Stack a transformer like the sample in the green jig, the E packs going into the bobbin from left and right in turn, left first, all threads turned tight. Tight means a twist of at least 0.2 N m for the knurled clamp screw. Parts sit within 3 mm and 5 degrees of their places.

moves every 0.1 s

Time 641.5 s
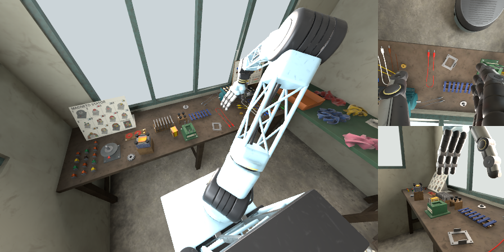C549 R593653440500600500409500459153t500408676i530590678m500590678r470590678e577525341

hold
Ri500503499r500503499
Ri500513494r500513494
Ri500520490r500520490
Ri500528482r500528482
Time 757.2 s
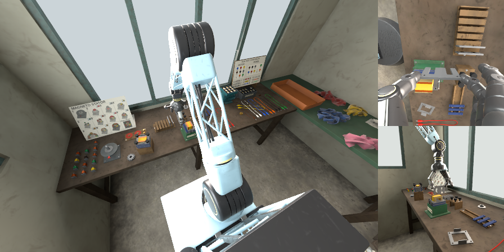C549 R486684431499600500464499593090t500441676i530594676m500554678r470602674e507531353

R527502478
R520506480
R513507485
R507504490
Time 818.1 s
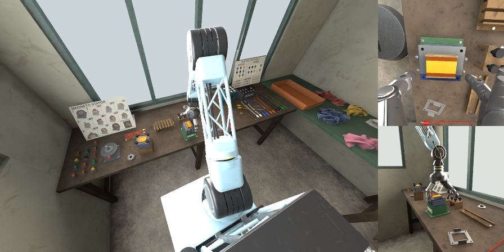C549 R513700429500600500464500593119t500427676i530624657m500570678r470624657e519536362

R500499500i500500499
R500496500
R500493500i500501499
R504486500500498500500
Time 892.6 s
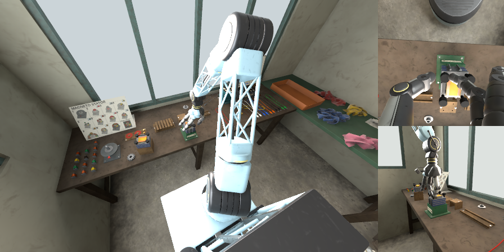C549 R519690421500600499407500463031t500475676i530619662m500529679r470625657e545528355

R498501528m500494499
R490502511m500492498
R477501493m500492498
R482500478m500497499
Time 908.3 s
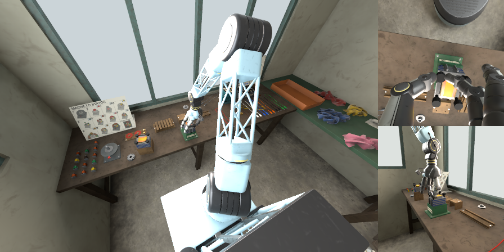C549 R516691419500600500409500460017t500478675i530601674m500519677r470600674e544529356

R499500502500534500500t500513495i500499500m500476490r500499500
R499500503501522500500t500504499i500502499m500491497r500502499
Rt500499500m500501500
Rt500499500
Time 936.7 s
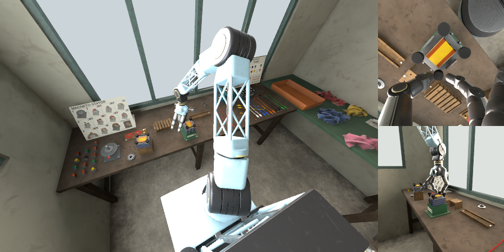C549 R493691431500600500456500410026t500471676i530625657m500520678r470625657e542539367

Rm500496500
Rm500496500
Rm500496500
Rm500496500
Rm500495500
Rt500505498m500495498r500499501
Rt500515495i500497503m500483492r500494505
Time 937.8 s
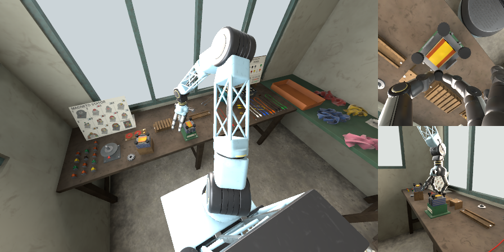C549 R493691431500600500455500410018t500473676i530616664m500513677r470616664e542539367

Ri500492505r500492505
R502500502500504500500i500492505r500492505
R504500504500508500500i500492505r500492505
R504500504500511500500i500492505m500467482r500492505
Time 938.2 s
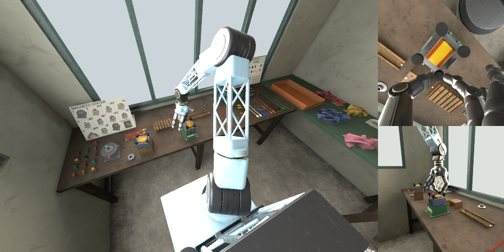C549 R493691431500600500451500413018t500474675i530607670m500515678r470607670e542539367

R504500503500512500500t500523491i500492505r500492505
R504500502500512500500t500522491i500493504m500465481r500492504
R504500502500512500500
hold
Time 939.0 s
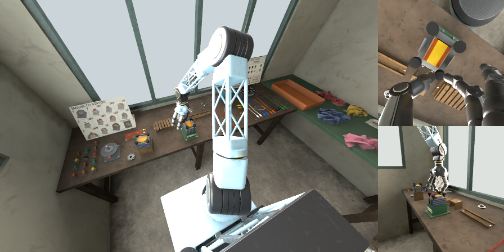C549 R493691432499600500436500423017t500475675i530597676m500516678r470595676e540538366

hold
hold
hold
R500500500500500500500
hold
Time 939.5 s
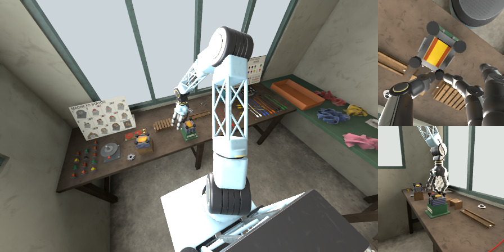C549 R493691432499600500437499422017t500475675i530597676m500515678r470595676e539538367

hold
hold
hold
R503500500500502500500t500511497m500481492
R505500500t500499500m500499500
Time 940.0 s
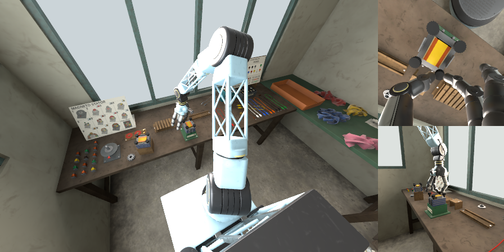C549 R493691432499600500436499423018t500475676i530597676m500516678r470595676e540538367

R505500500500502499500m500501500
hold
Rt500499500
Rt500498500m500498499
Rt500497500m500500499
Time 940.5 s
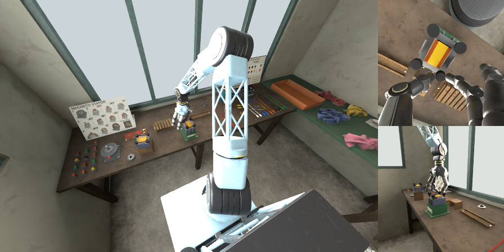C549 R494691432500600500435500424024t500473676i530597676m500520679r470595676e539538366

R501501500500498500500
R503501500500487500500t500499500m500499499
R504500501500478500500t500501500i500527481r500530481
R504500501500483500500t500504501m500499500
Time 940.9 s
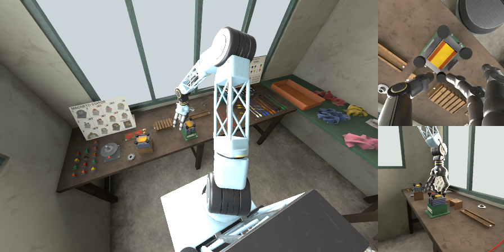C549 R495691432500600500452500412028t500472676i530609669m500522678r470609669e542539367

R501500501500493500500t500504500
Rt500505500m500499499
Rt500505500m500498499
Rt500505500
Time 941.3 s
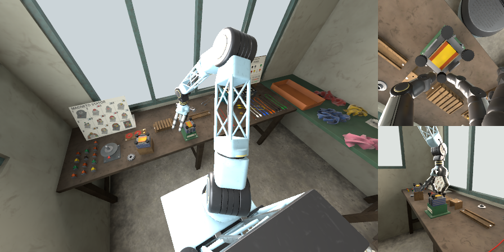C549 R495692432500600500454500411023t500477676i530624657m500523678r470624657e543539367

Rt500505500m500499500
Rt500505500
Rt500504498i500500501m500491497r500499500
Rt500512495i500497503m500477491r500495504
Rt500520491i500493506m500465484r500493506
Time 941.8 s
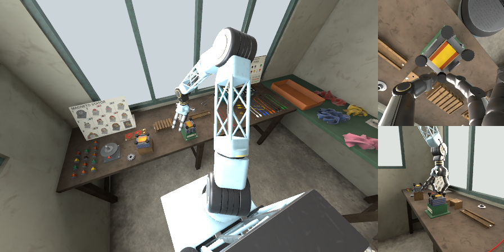C549 R495692432500600500454500411019t500480676i530623658m500522678r470622659e543539367

R501500500t500522489i500493506m500464482r500492506
R501500500t500523490i500492506r500492506
Ri500492506r500492506
Rt500522490i500492506m500464483r500492505
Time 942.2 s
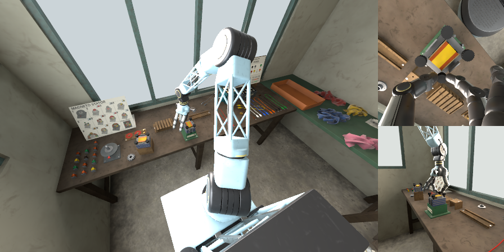C549 R495692432500600499454499411017t500481675i530614666m500521678r470612667e543539367

Ri500492505r500492505
Ri500492505r500492505
R499500500501502500500i500492505r500492505
R497499500501507500500i500492505r500492505
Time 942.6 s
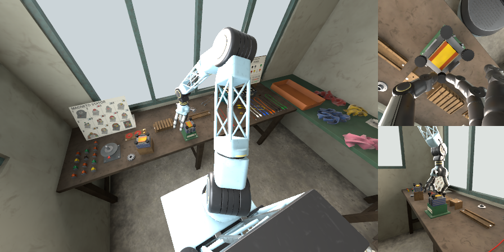C549 R495692432500600500452500412017t500480675i530604672m500521678r470603673e543539367

R497499500501510500500i500492504r500492504
R497499500501511500500
R497499500501511500500
R497499501500511500500i500496501m500465483r500497501
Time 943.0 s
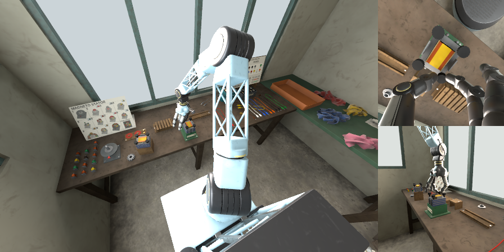C549 R495692432500600500441500420017t500480675i530597675m500520678r470596676e540538367

R497499501500509500500
hold
R496499502501502500500
hold
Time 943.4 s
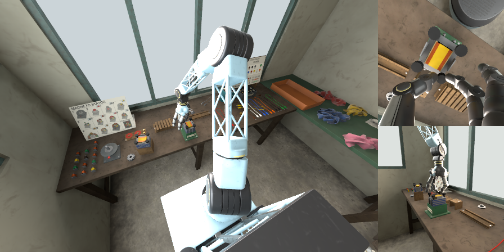C549 R495692432501600500435500424016t500481675i530594676m500520678r470594676e539538366

hold
R500500500500500500500
hold
hold
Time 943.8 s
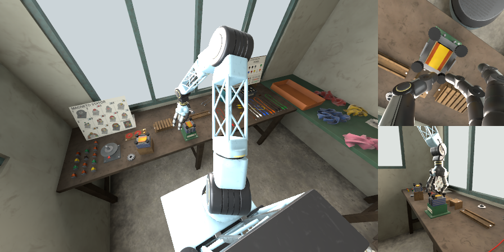C549 R495692431501600500435500424016t500481675i530594676m500520677r470594676e539538366

hold
R500500500500500500500
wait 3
R498499501501501500500t500516494m500475490
R496499502501502500500t500505499m500492498
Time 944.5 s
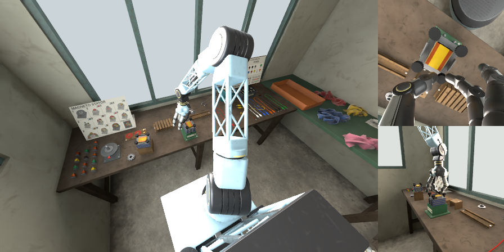C549 R495692431501600500435500424016t500481675i530594676m500520677r470594676e539538366

Rt500499500m500500501
Rm500501500
Rt500500499
Rt500500499m500500499
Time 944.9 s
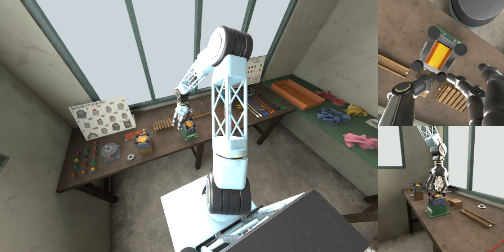C549 R495692432501600500434501425021t500478676i530594676m500522679r470594676e538538366

R499500501t500496499i500504498m500502499r500504498
R499499501t500495500m500503499
R499494500t500495500m500503499
R501488500500501501500t500499500i500505498m500499500r500505498
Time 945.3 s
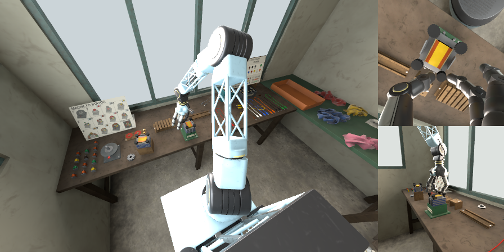C549 R494691432501600500434501425028t500474675i530597674m500525677r470597675e539537366

R504483503500505501500t500501500i500515492r500514492
R508483507500510500500i500519489r500516490
R516488516500521500500i500516490r500516490
R522495522500530500500i500512491r500513491
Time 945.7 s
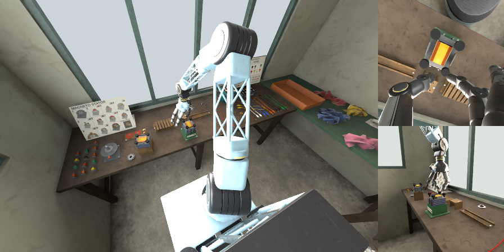C549 R498684435500600501423501437026t500475675i530615665m500524678r470613666e540535363

R522505522500528500500i500509493r500510493
R516512516500520500500r500507494
R508514508500511500500i500504497
R504513500r500502498
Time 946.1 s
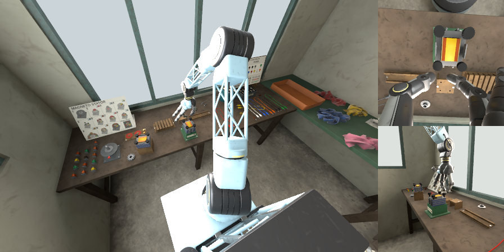C549 R505687442500600500407500463025t500475675i530623658m500523678r470623659e540538366

R506508487i500501499r500505496
R508503475r500505496
R505499470r500503497
R501501473t500503500
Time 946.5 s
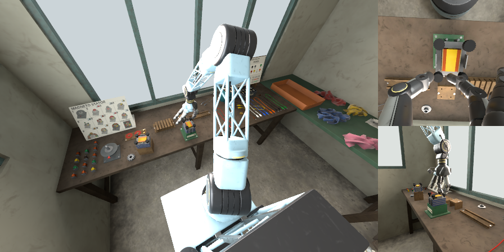C549 R507690435500600501407500464029t500471676i530624657m500523678r470625657e540535363

R510500490
R523500507t500504500r500503497
R518499522t500501500
R501500528
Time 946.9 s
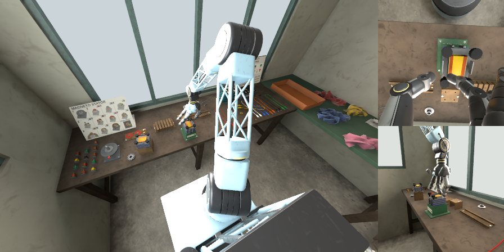C549 R513690434500600501407500464025t500475676i530625657m500523678r470622660e543535363

R494501529
R499501528m500492499
R491501511m500489498
R477500493m500489498
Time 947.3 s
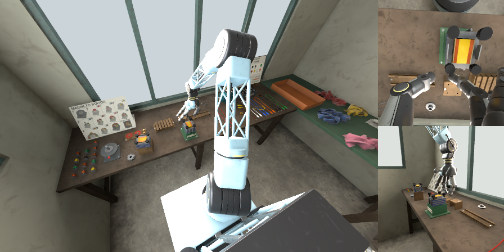C549 R512690444500600500407500464030t500475676i530625657m500528679r470622659e543540367

R481500478m500496499
R499500472m500501500
R506499471
R501500473
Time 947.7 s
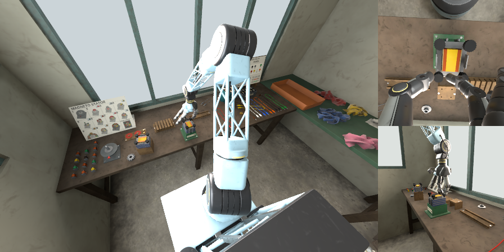C549 R507690435500600501407500464028t500471677i530625657m500522678r470622659e539535363

R509500490t500504499
R523500507t500504499
R519500522t500501499
R502500528
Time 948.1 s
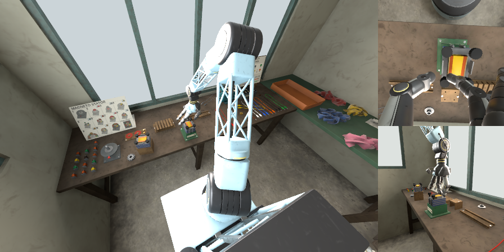C549 R513690435500600500407500464026t500475676i530625657m500524678r470622659e543535363

R495500529
R499501529m500492499
R491502512m500489498
R477500493m500489498
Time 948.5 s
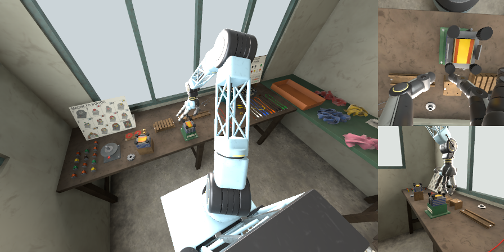C549 R510690444500600500407500464027t500475675i530625657m500525679r470622659e542540368

R481500478m500496499
R499500471t500500501m500501500
R506499471
R501500473
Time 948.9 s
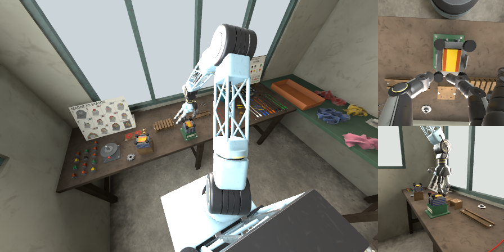C549 R507690434500600501407500464028t500471677i530625657m500522678r470622659e539535363

R509500490t500504499
R523501507t500504499
R519500522t500501499
R502500528
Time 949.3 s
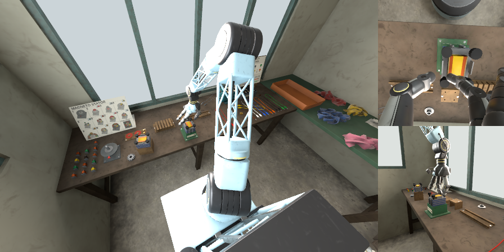C549 R513690435500600500407500464026t500475676i530625657m500524678r470622659e543535363

R495500530
R499501529
R491501511m500489498
R477500493m500489497
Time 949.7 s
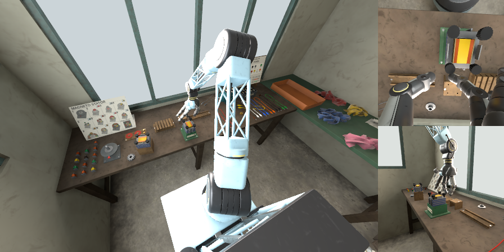C549 R512690444500600500407500464030t500475675i530625657m500528679r470622659e543540368

R481500478m500496499
R499500472m500501500
R506499471
R501500473
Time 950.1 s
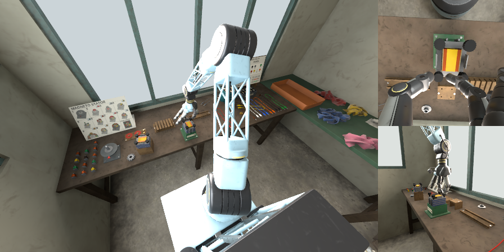C549 R507690435500600501407500464027t500472676i530625657m500522678r470622659e539535363

R509500490t500504500
R524501504
R524500508t500501500
R510500504
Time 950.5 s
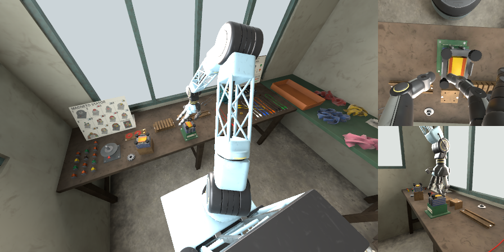C549 R514690433500600500407500464025t500475676i530625657m500523678r470622659e543534362

hold
hold
R496500513
R491500525
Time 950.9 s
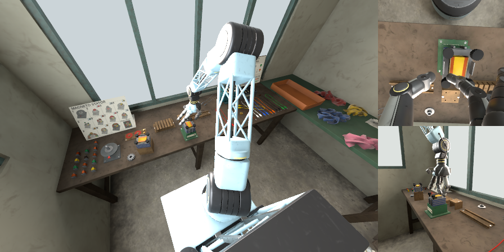C549 R514690435500600500407500464025t500475676i530625657m500523678r470622659e544535364

R494500530
R500501529
R491501511m500490498
R477500493m500489498
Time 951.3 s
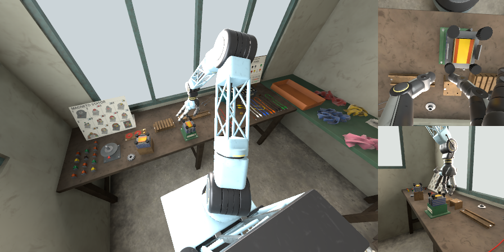C549 R510690444500600500407500464027t500475676i530625657m500525678r470622659e542540368

R482500478m500496499
R499500472m500501500
R506499471
R502500473
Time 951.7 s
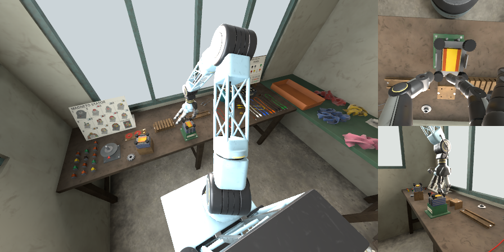C549 R507690435500600501407500464028t500471677i530625657m500523678r470623659e539535363

R509500489t500504499
R523501507t500504499
R519500522t500501500
R502500528
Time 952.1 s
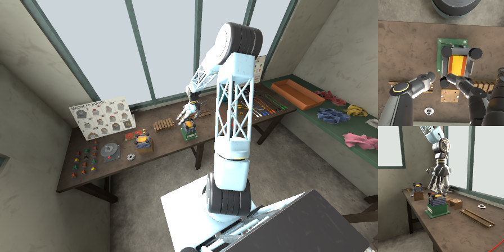C549 R513690435500600500407500464026t500475676i530625657m500525678r470623659e543535363

R495500529
R499501528m500492499
R491501511m500490498
R477500493m500489498
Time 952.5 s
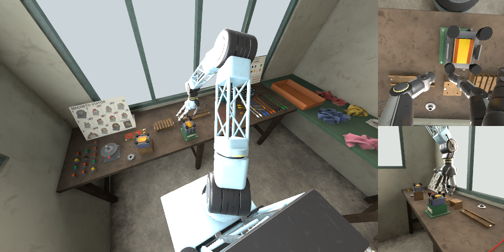C549 R510690444500600500407500464027t500475676i530625657m500525678r470623659e542540368

R482500478m500496499
R499500472m500501500
R506499471
R501501473
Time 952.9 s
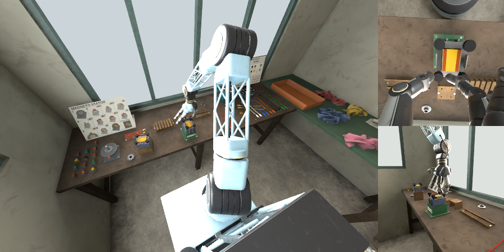C549 R507690435500600501407500464027t500472677i530625657m500522678r470623659e540535363

R509501490t500504499
R523500507
R519499522t500501499
R502500528
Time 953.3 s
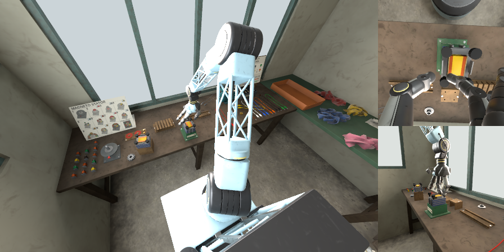C549 R513690435500600500407500464026t500475676i530625657m500524678r470623659e543535363

R495501529
R499502528
R491502511t500500501m500491499
R477500493m500490499
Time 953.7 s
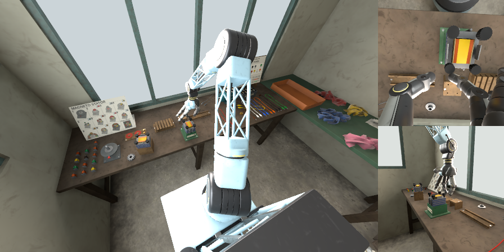C549 R510690444500600500407499464028t500475675i530625657m500525678r470623659e543540368

R482500478m500496500
R499500472m500501500
R506499471m500502500
R501501473t500503499
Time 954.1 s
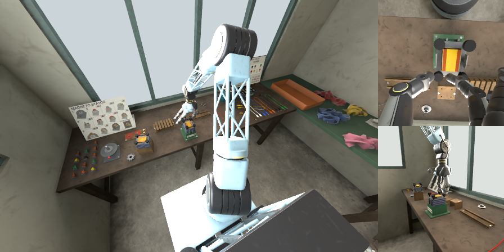C549 R507690435500600501407500464027t500472677i530625657m500522678r470623659e540535363

R509501490
R523501507t500503498
R519500522t500501499
R502500528
